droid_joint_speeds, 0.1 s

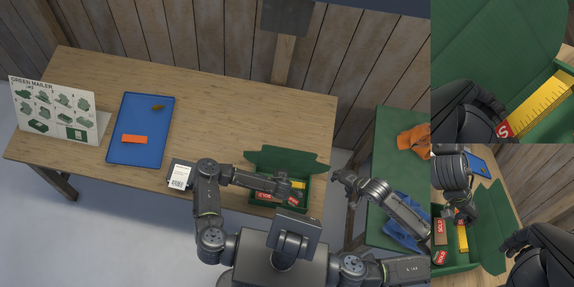R joints 67 76 -57 136 83 -64 15, 451 -201 1154, 0 0 -100, 71 70 0, 62, tips 13 2 105, 17 76 106, 4 77 105, -11 77 102, -23 78 91. L joints 70 21 -101 107 26 -82 96, 513 -3 942, 0 1 -100, -100 1 0, 21, tips 12 -21 104, 17 -55 105, 3 -55 105, -11 -55 102, -23 -50 92. Torso joints 845. Base. Camera -125 116 2594, 42 11 -90, 20 -98 -2

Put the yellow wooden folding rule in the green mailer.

[-0.02, 0.01, -0.01, 0.00, -0.02, 0.03, -0.01, 0.23, 0.000, 0.000, 0.000, 0.000, 0.000, 0.000, 0.000, 0.000, 0.000, 0.000, 0.000, 0.000, 0.000, 0.000, 0.000, -0.25, -0.15, -0.10, -0.59, -0.21, 0.43, -0.04, 0.92, 0.000, 0.000, 0.000, 0.000, 0.000, 0.000, 0.000, 0.000, 0.000, 0.000, 0.000, 0.000, 0.000, 0.000, 0.000, 0.008, 0.000, 0.000, 0.00]
